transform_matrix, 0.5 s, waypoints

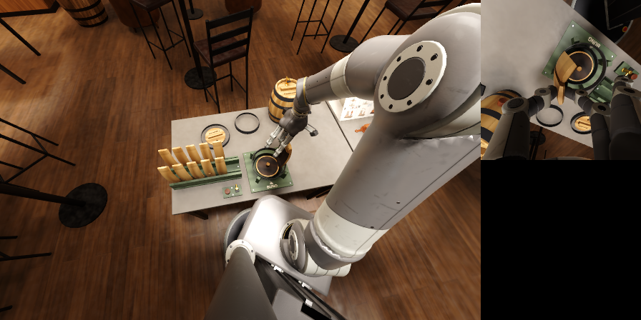R 464 186 266, 0 0 -100, -93 37 0, 9, tips 0 -18 175, 30 105 172, 0 15 177, -30 98 175. Base. Camera -6 185 917, 37 20 -91, 47 -88 0
matrix: -0.373 -0.928 -0.001 0.464 -0.928 0.373 0.004 0.186 -0.003 0.003 -1.000 0.266; gripper: 0.009; thumb: 0.000 -0.018 0.175; index: 0.030 0.105 0.172; middle: 0.000 0.015 0.177; ring: -0.030 0.098 0.175
base: 0.000 0.000 0.000

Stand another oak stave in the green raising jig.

matrix: -0.373 -0.928 0.000 0.463 -0.928 0.373 0.005 0.186 -0.005 0.002 -1.000 0.255; gripper: 0.006; thumb: 0.000 -0.019 0.175; index: 0.030 0.106 0.172; middle: 0.000 0.016 0.177; ring: -0.030 0.098 0.176
